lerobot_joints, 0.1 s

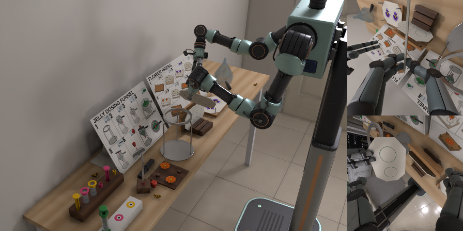R joints 39 -7 62 34 -108 72, 571 -40 285, -19 59 -79, 45 -66 -60, 126, tips 0 -89 137, 12 87 138, -12 88 138. L joints 8 2 107 37 -88 -73, 531 114 282, 37 -57 -73, -2 78 -62, 0, tips 0 7 144, 12 -7 146, -12 -7 146. Torso joints 914. Base. Camera -100 1602 1229, 36 -75 -56, -90 -44 1
{"right_j1.pos": 39.5, "right_j2.pos": -6.9, "right_j3.pos": 62.1, "right_j4.pos": 33.6, "right_j5.pos": -107.8, "right_j6.pos": 72.4, "right_grip.pos": 100, "right_thumb_x.pos": 0.0, "right_thumb_y.pos": -88.8, "right_thumb_z.pos": 137.0, "right_index_x.pos": 11.5, "right_index_y.pos": 87.0, "right_index_z.pos": 138.3, "right_middle_x.pos": -11.5, "right_middle_y.pos": 87.9, "right_middle_z.pos": 137.7, "left_j1.pos": 7.6, "left_j2.pos": 2.4, "left_j3.pos": 107.3, "left_j4.pos": 37.3, "left_j5.pos": -88.1, "left_j6.pos": -73.4, "left_grip.pos": 0, "left_thumb_x.pos": 0.0, "left_thumb_y.pos": 7.1, "left_thumb_z.pos": 144.5, "left_index_x.pos": 11.5, "left_index_y.pos": -7.1, "left_index_z.pos": 146.2, "left_middle_x.pos": -11.5, "left_middle_y.pos": -7.1, "left_middle_z.pos": 145.8, "t1.pos": 914.2, "forward.pos": 0.0, "left.pos": 0.0, "turn_left.pos": 0.0}

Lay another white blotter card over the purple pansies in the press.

{"right_j1.pos": 39.2, "right_j2.pos": -7.0, "right_j3.pos": 62.7, "right_j4.pos": 33.4, "right_j5.pos": -108.1, "right_j6.pos": 72.5, "right_grip.pos": 100, "right_thumb_x.pos": 0.0, "right_thumb_y.pos": -83.8, "right_thumb_z.pos": 140.0, "right_index_x.pos": 11.5, "right_index_y.pos": 83.0, "right_index_z.pos": 141.3, "right_middle_x.pos": -11.5, "right_middle_y.pos": 83.2, "right_middle_z.pos": 140.8, "left_j1.pos": 10.3, "left_j2.pos": -3.0, "left_j3.pos": 101.2, "left_j4.pos": 36.6, "left_j5.pos": -80.9, "left_j6.pos": -64.6, "left_grip.pos": 0, "left_thumb_x.pos": 0.0, "left_thumb_y.pos": -12.0, "left_thumb_z.pos": 134.4, "left_index_x.pos": 11.5, "left_index_y.pos": 9.8, "left_index_z.pos": 138.2, "left_middle_x.pos": -11.5, "left_middle_y.pos": 8.4, "left_middle_z.pos": 138.3, "t1.pos": 914.2, "forward.pos": -0.1, "left.pos": 0.0, "turn_left.pos": 0.0}
